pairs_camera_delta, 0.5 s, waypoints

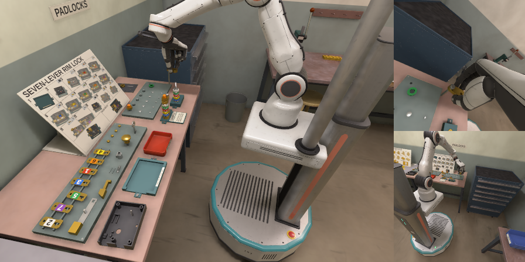R -135 -346 1147, -2 74 67, 34 -63 70, 21, tips 22 46 177, 34 88 178, 9 90 179, -14 61 79, -31 60 72. Base. Camera 1443, 3 -76 -65

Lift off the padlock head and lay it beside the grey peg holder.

position x=-4 y=+19 z=+33 rotation rx=+0.5 ry=-7.9 rz=-6.3 grip=-15 thumb thumb_x=+1 thumb_y=+16 thumb_z=-5 index index_x=-1 index_y=-6 index_z=-2 middle middle_x=+0 middle_y=-9 middle_z=-3 ring ring_x=+0 ring_y=+0 ring_z=+0 little little_x=+1 little_y=+0 little_z=+0
